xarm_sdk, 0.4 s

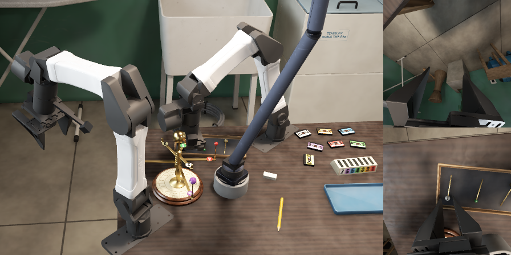R 216 -14 37, 15 -8 -98, -51 -86 -1, 25. L 348 350 162, 31 3 -95, -17 99 -2, 75. Camera -591 815 946, 55 -59 -59, -71 -70 4
right.set_servo_cartesian([216.4, -14.1, 36.6, -179.7, -10.0, -30.5])
right.set_gripper_position(283)
left.set_servo_cartesian([348.1, 349.8, 162.3, -178.5, 17.9, -169.9])
left.set_gripper_position(850)

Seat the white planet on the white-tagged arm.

right.set_servo_cartesian([216.0, -14.7, 34.9, -179.9, -10.7, -30.2])
left.set_servo_cartesian([348.2, 349.6, 162.3, -178.6, 17.9, -169.9])
